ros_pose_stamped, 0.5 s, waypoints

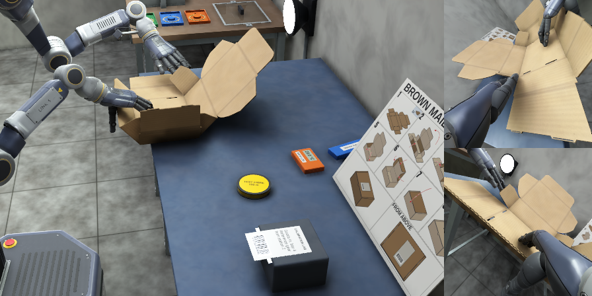R 416 30 824, 20 6 -98, 95 25 21, 96, tips 15 -12 123, 21 106 124, 4 107 125, -12 107 121, -28 103 103. L 525 296 828, 16 -14 -98, -54 81 -21, 28, tips 56 -104 75, 26 -141 100, 4 -153 102, -18 -145 97, -39 -120 89. Base. Camera 506 -1357 1638, 11 83 -55, 99 -12 0
right_pose: {position: {x: 0.4161, y: 0.0296, z: 0.8236}, orientation: {x: 0.609, y: 0.787, z: 0.084, w: 0.063}}
right_gripper: {position: 0.0960}
right_thumb: {thumb_x: 0.0152, thumb_y: -0.0123, thumb_z: 0.1230}
right_index: {index_x: 0.0209, index_y: 0.1061, index_z: 0.1241}
right_middle: {middle_x: 0.0037, middle_y: 0.1070, middle_z: 0.1251}
right_ring: {ring_x: -0.0124, ring_y: 0.1068, ring_z: 0.1213}
right_little: {little_x: -0.0278, little_y: 0.1032, little_z: 0.1029}
left_pose: {position: {x: 0.5252, y: 0.2956, z: 0.8276}, orientation: {x: -0.291, y: 0.951, z: -0.091, w: 0.057}}
left_gripper: {position: 0.0284}
left_thumb: {thumb_x: 0.0556, thumb_y: -0.1038, thumb_z: 0.0747}
left_index: {index_x: 0.0262, index_y: -0.1412, index_z: 0.0999}
left_middle: {middle_x: 0.0038, middle_y: -0.1532, middle_z: 0.1023}
left_ring: {ring_x: -0.0176, ring_y: -0.1448, ring_z: 0.0969}
left_little: {little_x: -0.0394, little_y: -0.1202, little_z: 0.0887}
base: {forward: 0.0000, left: 0.0000, turn_left: 0.000}

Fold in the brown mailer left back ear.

right_pose: {position: {x: 0.4153, y: 0.0289, z: 0.8168}, orientation: {x: 0.609, y: 0.788, z: 0.071, w: 0.052}}
right_index: {index_x: 0.0208, index_y: 0.1060, index_z: 0.1242}
right_middle: {middle_x: 0.0047, middle_y: 0.1020, middle_z: 0.1272}
right_ring: {ring_x: -0.0120, ring_y: 0.1064, ring_z: 0.1221}
right_little: {little_x: -0.0280, little_y: 0.1046, little_z: 0.1025}
left_pose: {position: {x: 0.5349, y: 0.2370, z: 0.8465}, orientation: {x: -0.153, y: 0.983, z: -0.105, w: 0.014}}
left_gripper: {position: 0.0309}
left_thumb: {thumb_x: 0.0553, thumb_y: -0.1038, thumb_z: 0.0748}
left_index: {index_x: 0.0272, index_y: -0.1449, index_z: 0.0939}
left_middle: {middle_x: 0.0039, middle_y: -0.1533, middle_z: 0.1021}
left_little: {little_x: -0.0402, little_y: -0.1229, little_z: 0.0853}
base: {forward: 0.0000, left: -0.0001, turn_left: 0.000}
